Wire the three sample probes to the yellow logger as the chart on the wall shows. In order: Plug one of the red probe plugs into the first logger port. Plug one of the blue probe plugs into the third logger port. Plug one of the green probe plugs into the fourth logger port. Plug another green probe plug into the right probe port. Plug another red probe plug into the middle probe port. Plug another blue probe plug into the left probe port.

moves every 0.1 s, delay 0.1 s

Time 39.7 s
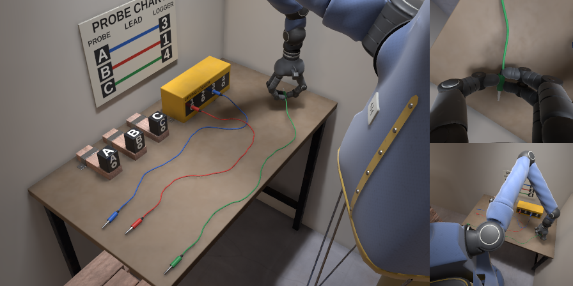C541 R570736584500600500401500487005t500485657i515512659m485513659e497577547

R446500512501464501500
R446501512500466501500e481507473
R448501513500469501500e484508477
R455501512501476501500e487508481
R463501509501483501500e491508487
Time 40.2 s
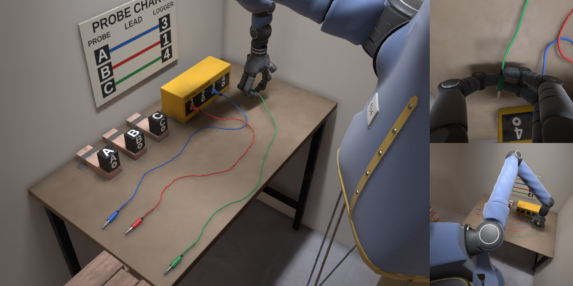C541 R541737591500600499429499430005t500485657i515512659m485513659e485579531

R474501506501490501500e495506493
R484500503
R493499501
hold
R501498499
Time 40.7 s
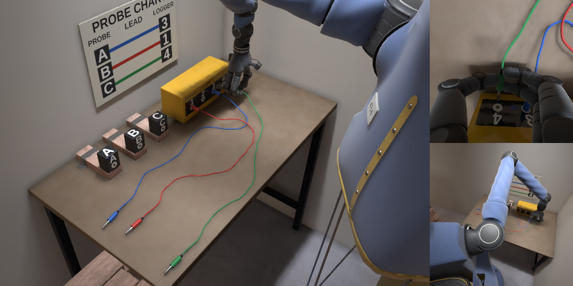C541 R528738595500600500442500419005t500485657i515512659m485513659e482580525

R501498499500500500500
hold
hold
R500498500500499500500
R499498502
R498497503500498500500
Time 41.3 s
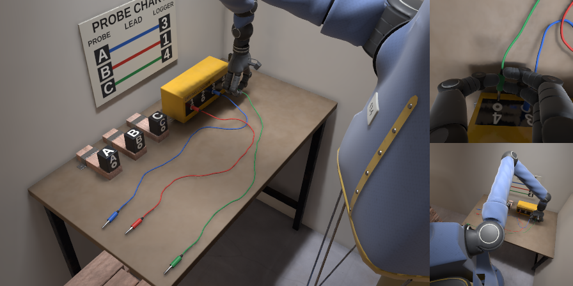C541 R528738595500600500442500418005t500485657i515512659m485513659e482580525

R498497503500498500500
R497498502500498500500
R497498502
R497498502
R497498502
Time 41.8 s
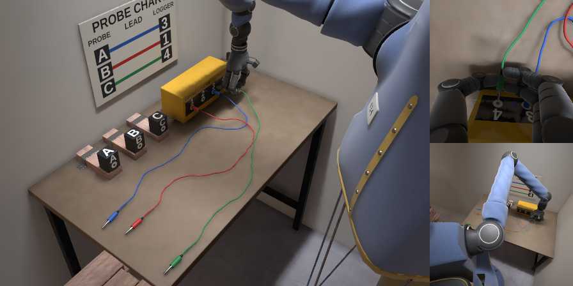C541 R526738597500600499445500417005t500485657i515512659m485513659e482581525

R496498502
R496498502
R496498503
R497498503
R496498503
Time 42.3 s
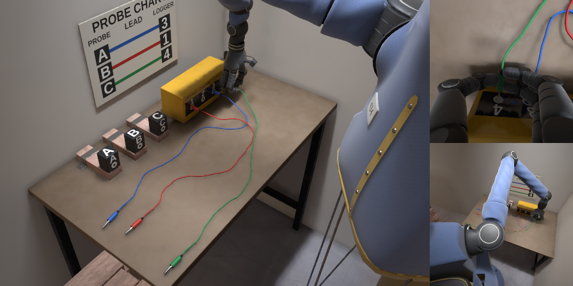C541 R524738598500600499444500417005t500485658i515512659m485513660e482581526

R496498502
R496497502i500488494m500488494
R496497503
R495498503
R494498504
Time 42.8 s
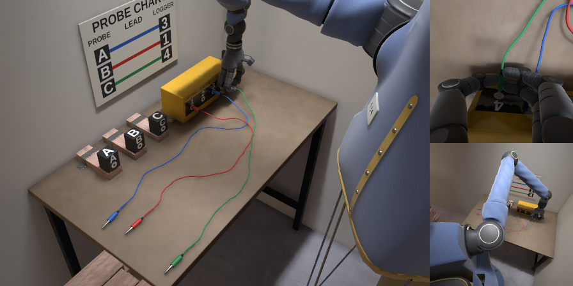C541 R522738600500600499444500417005t500485658i515512659m485513660e482581526

R495498504
R495497504
R494497504
R493497505
R492497506501499500500
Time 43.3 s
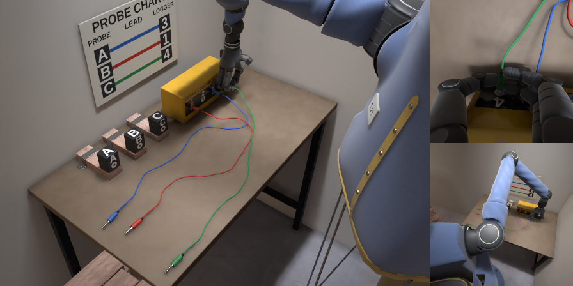C541 R520738601500600499444499417005t500485658i515512660m485513660e482581526

R492497506
R493497505
hold
hold
hold
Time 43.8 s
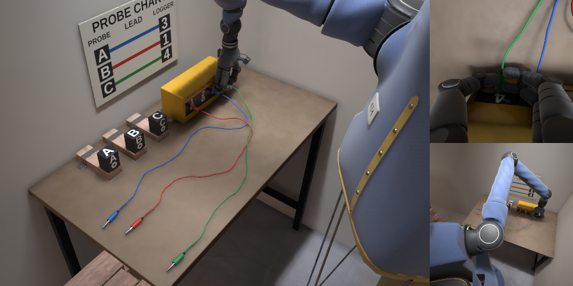C541 R518738603500600500445500416005t500485658i515512660m485513660e482581526

R500497500
R502497498
R503497498
hold
Rt500510494i500490495m500490495
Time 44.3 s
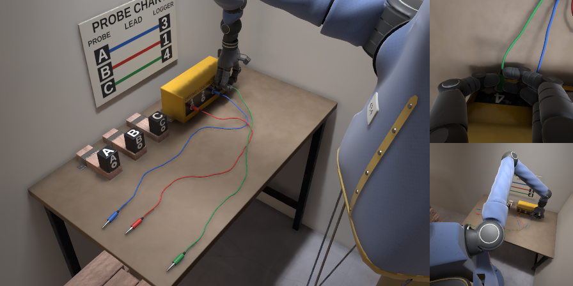C541 R518738603500600500445500416005t500485658i515512660m485513660e482581526

Rt500511494
Rt500512493i500489494m500489494
Rt500514492i500488494m500487493
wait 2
Rt500512493i500490494m500489494
R502497498t500503497i500498497m500497497
Rt500494499i500507499m500506499
Rt500491501i500511500m500509500
R502497499t500491501i500511501m500510500
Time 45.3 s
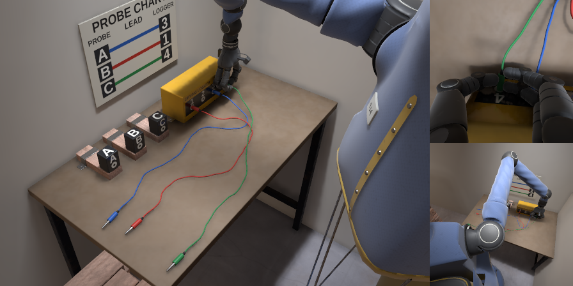C541 R519737602501600500445500416010t500483657i515514659m485515659e482581525

Rt500495501i500506501m500506501
R501498499m500502500
R501496499
R504488497
R507479494
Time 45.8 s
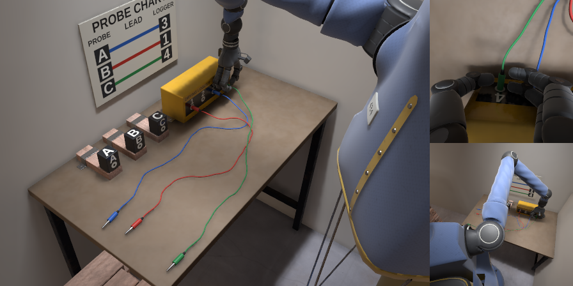C541 R519736602500600500445500416025t500476659i515523660m485523660e482580525

R512464490
R516451488
R518444486
R519444486
R516451488e508467490
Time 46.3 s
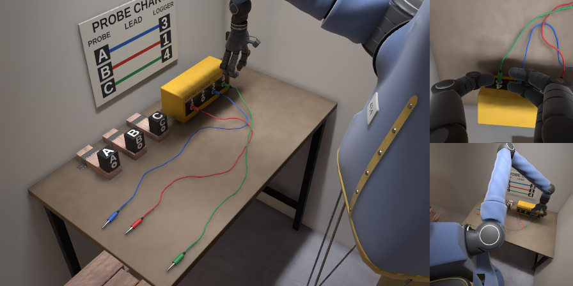C541 R526714597500600501445500416025t500476659i515523660m485523660e483566519

R513461491
R509472494
R507482495
R504490498
hold
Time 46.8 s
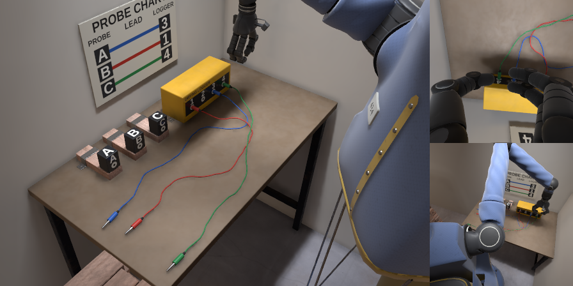C541 R531699593500600500445500417025t500476659i515523660m485523660e485552513

hold
hold
R501498498 B499500502
B496500509
B492499520
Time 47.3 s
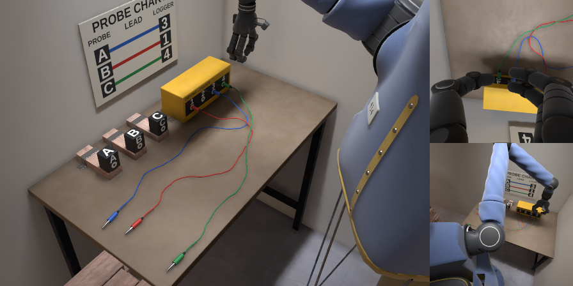C541 R530699593500600500445500416025t500476659i515523660m485523660e485552512

B488498531
B484498540
B480497550
B477496558
B474496565
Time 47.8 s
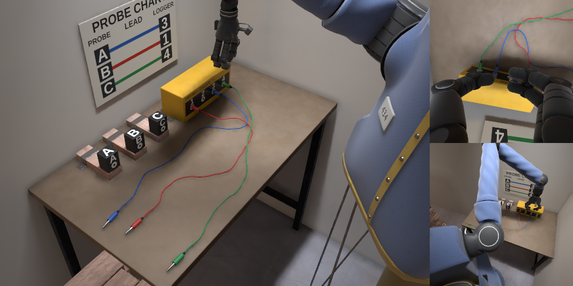C541 R512698579500600500458500409025t500476659i515523660m485523660e480552496

B471495572
B469495577
B468495580
B468494582
B467494583
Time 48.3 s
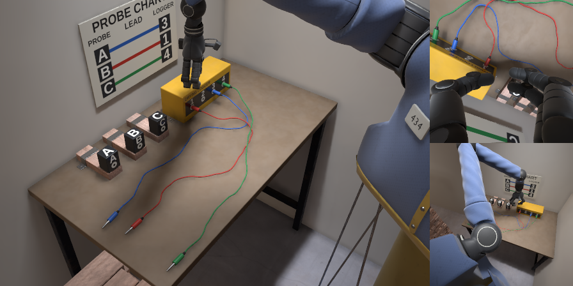C541 R484698547500600500484500401025t500476659i515523660m485523660e476552459

B467494581
B469495579
B471495575
B472496569
B474496563
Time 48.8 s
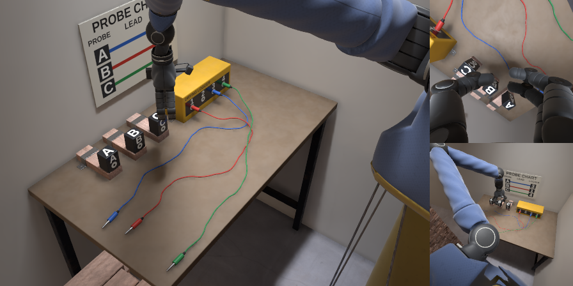C541 R465698505500600500513500401025t500476659i515523660m485523660e482552418

B478496555
B481497547
B485498537
B489499527
B494499516
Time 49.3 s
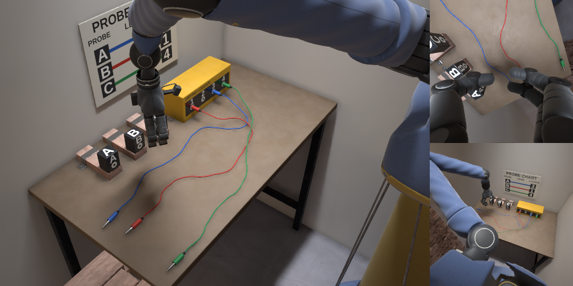C541 R459698478500600500530500405025t500476659i515523660m485523660e493552394

hold
hold
hold
hold
hold
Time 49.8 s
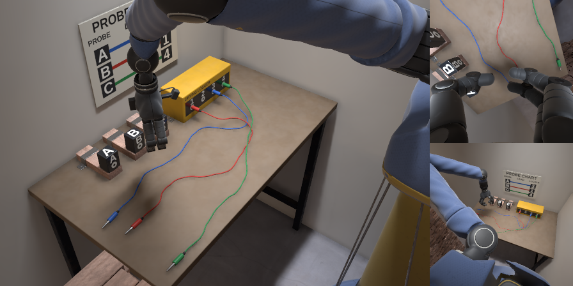C541 R459699476500600500532500405025t500476659i515523660m485523660e494552390

R502498500
hold
hold
R505504490
R510510478500499500500
R515517462500494500500
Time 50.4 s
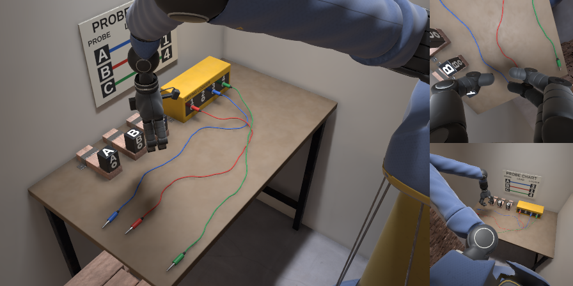C541 R459699474500600500532500405025t500476659i515523660m485523660e495552389

R519523451500489501500
R522529444500485501500
R523532442500482500500
R523534442500480500500e524527458
R522534443499480500500
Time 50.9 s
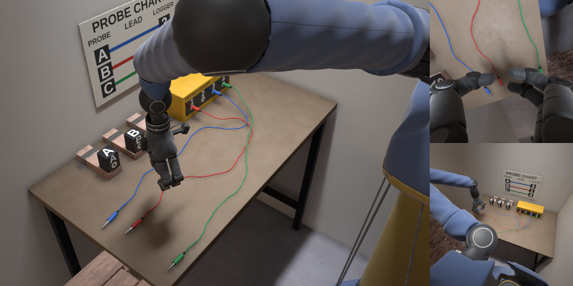C541 R468713449500600501551501414025t500476659i515523660m485523660e505562367

R521534445499481500500
R520534447499483500500
R519530454499486501500
R515524463500490501500
R511516475500495500500
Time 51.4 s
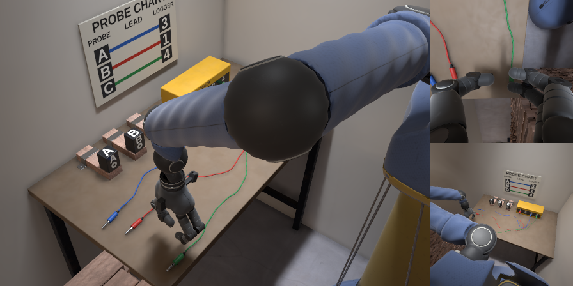C541 R478732420500600500576500435025t500476659i515523660m485523660e520576347

R507510484499498500500
R504504493
hold
R501498500
hold
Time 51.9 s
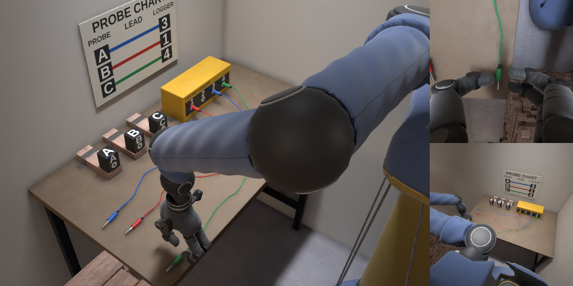C541 R481738413500600500579500439024t500476659i515523660m485523660e525580341

hold
hold
R499508500e494507502
R497517499
R497522500500501500500
R499521501t500505500i500496500m500496500
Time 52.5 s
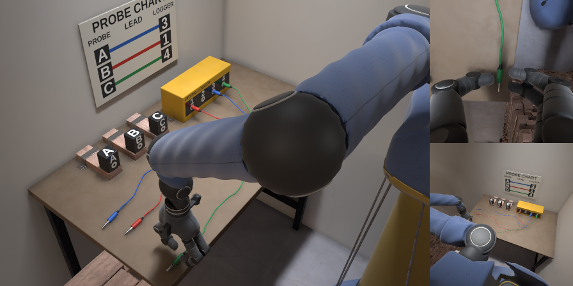C541 R480742412500600500579500439024t500476659i515523660m485523660e524583342

R501516500t500506500i500495500m500495500
R502509500i500495500m500495500
R502503500t500504500i500495500m500495500
Ri500495500m500495500
Rt500502500i500495500m500495500
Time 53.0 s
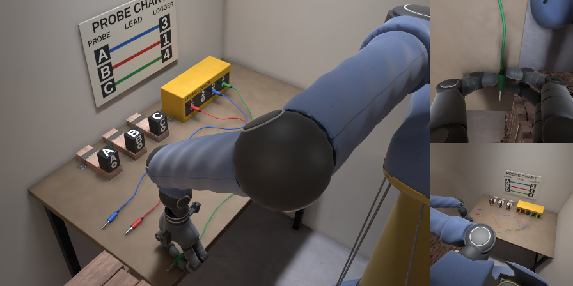C541 R480749412500600500579500438012t500482658i515517660m485517660e522589342

Rt500499500i500495500m500495500
Rt500498500i500495500m500501500
Rt500502499i500498499m500498499
Rt500508496i500496497m500494497
Rt500514493i500493495m500490495
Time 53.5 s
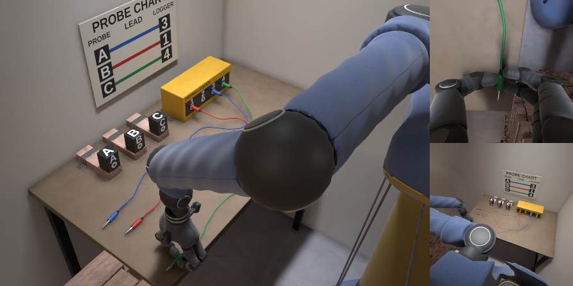C541 R480749412500600500579500438009t500482658i515512660m485514660e522589342

Rt500512493i500492495
Rt500511494i500491495m500490495
R501498500t500511494
R501489500i500490495m500489495
R501478502500501500500
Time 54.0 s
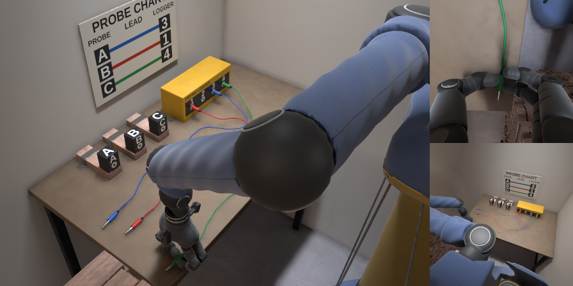C541 R480749412500600500579500438005t500485657i515512659m485513660e522590342

R500471518500507500500
R499472540500513500500t500512493i500490495m500488494e476480523
R496479557500519500500t500513493i500489495e461486537
R496489566500524499500e453495545
R496495570500528499500i500489494e451501550
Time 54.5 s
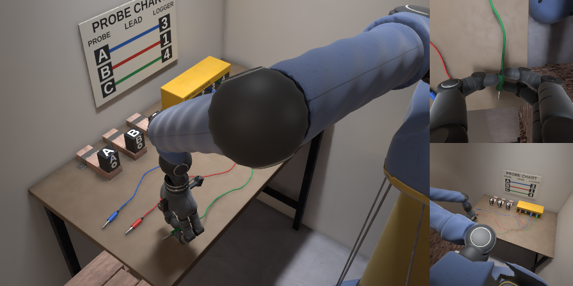C541 R478737430500600500564500423005t500485658i515511660m485513660e514580351

R496497570500530500500e452503554
R497497569501530500500e456504556
R497497569501531500500
R496498570501532500500
R496500571500532500500
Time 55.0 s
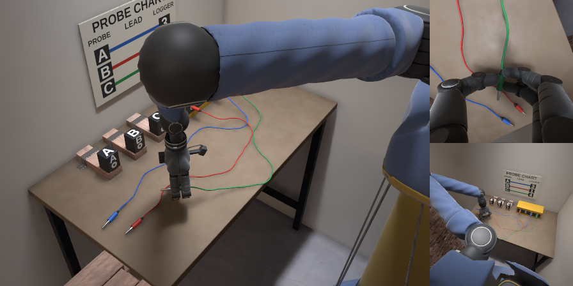C541 R476736467500600500513500401005t500485658i515511660m485513660e490580380

R496500570500531500500
R497501570501530500500
R496501568501527500500
R497501566501524500500
R497501558501519501500
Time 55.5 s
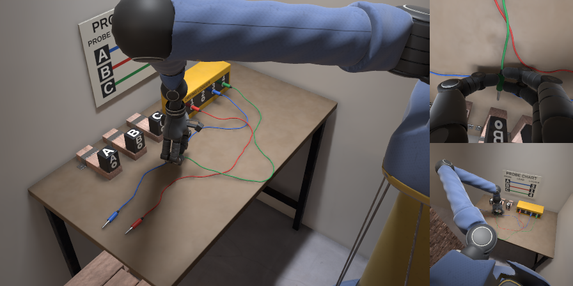C541 R474737504501600500460500408005t500485658i515511660m485513660e474582415

R498501548501514501500
R499500533500509501500
R500499521
R500499511
R501498504501500500500
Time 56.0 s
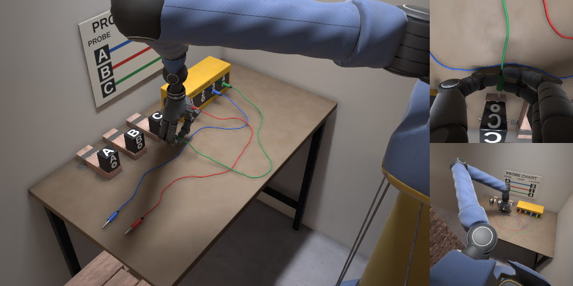C541 R473738524500600500443500418005t500485658i515511660m485513660e470584437

hold
hold
hold
hold
R500499502
R499499503500499500500
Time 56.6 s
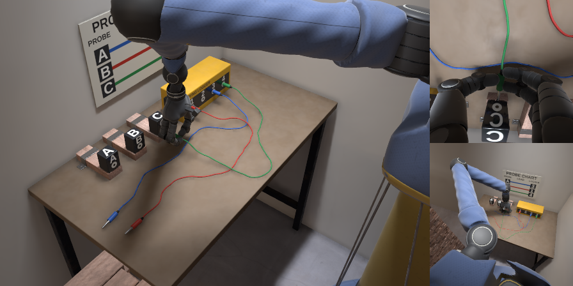C541 R473738524500600501443501418005t500485658i515511660m485513660e470585437

R498499503
R497498504499499500500
R497498504
R498498504
R498499504500499501500
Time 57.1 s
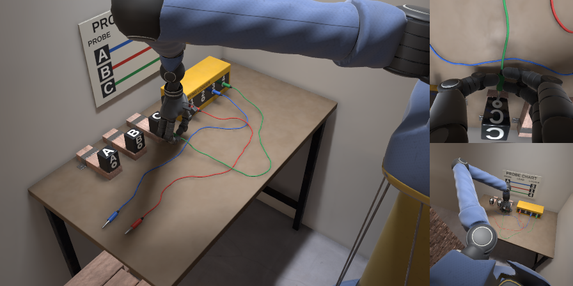C541 R471738526500600500444500417005t500485658i515511660m485513660e469585439

R498498504
R497498503
R497498503
R497499503
R496499504
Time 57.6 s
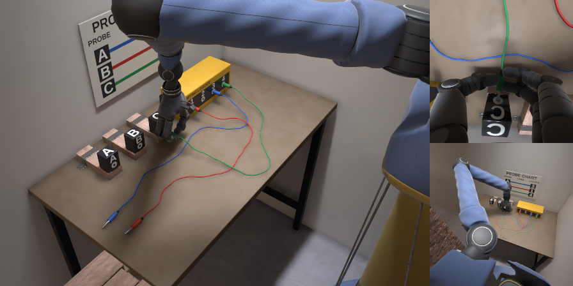C541 R469738528500600500445500416005t500485658i515511660m485513660e469585441

R496499504
R497498504
R497498504
R496499504
R495499505
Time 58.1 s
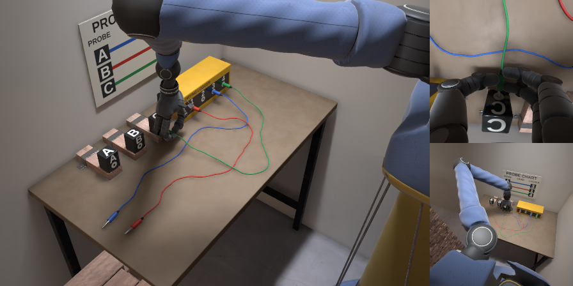C541 R467738530500600500445500416005t500485658i515511660m485513660e469586442

R495499505
R495499505
R494499505
R494499506
R494500507
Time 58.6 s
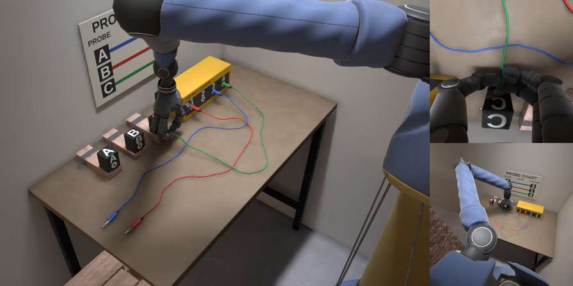C541 R464738531499600500445500417005t500485658i515511660m485513660e469586443

R494499506
R493499506
R494499506
R492499507
hold
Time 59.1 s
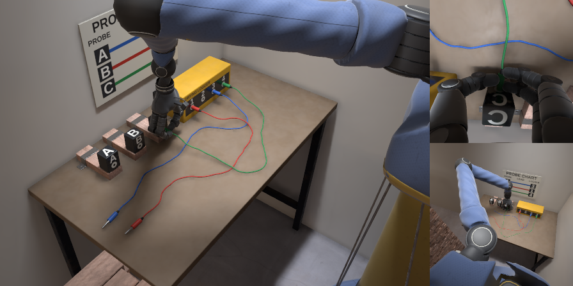C541 R463738532500600500445499417005t500485658i515511660m485513660e469586445

R492500507
hold
hold
R498499503
R502499500
R503500499
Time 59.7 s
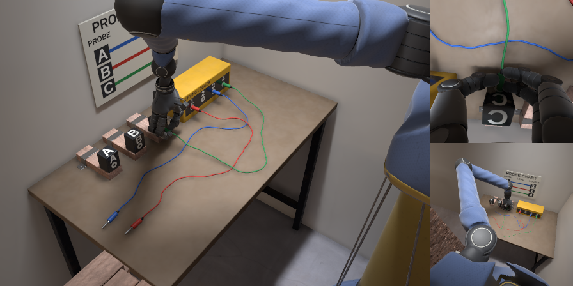C541 R463738532499600500445500416005t500485658i515512660m485513660e469586445

hold
hold
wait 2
R502499500
hold
hold
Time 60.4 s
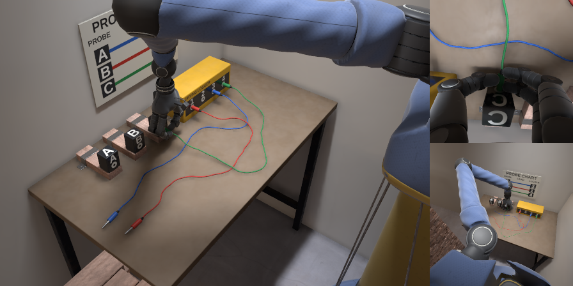C541 R463738532499600500445500416005t500485658i515511660m485513660e469586444

hold
R503499499
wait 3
Rt500512493i500490494m500489494
R503498499t500504497i500499497m500497497
Rt500494501i500508500m500506500
Rt500491502i500511500m500509500
Rt500490502i500511501m500510500
R501498500500500500500t500494501i500506501
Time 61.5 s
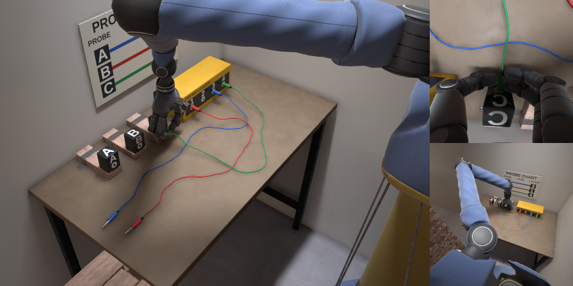C541 R464738532500600500445500416014t500481658i515517659m485517660e469586444

R501498500t500498499m500502500
R502496500t500501499
R504489497
R506482492500498500500
R505478475500491500500
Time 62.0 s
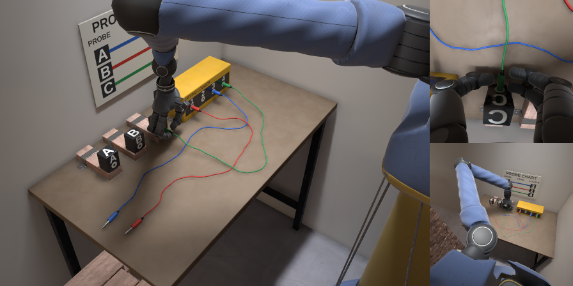C541 R464736531500600500445500416024t500476658i515523660m485523660e469584443

R501478457500483500500
R495486443500475500500
R490496437500469500500
R488502436500465500500
R488504436500463500500
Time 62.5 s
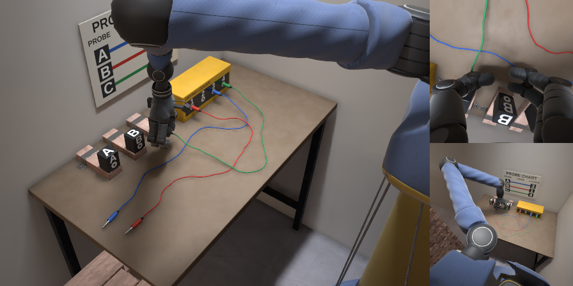C541 R462729508500600500477500403024t500476658i515523660m485522660e474580419

R489504437499463500500
R489505438499463500500
R489505439500464500500
R489507437500464500500
R489507438499467501500
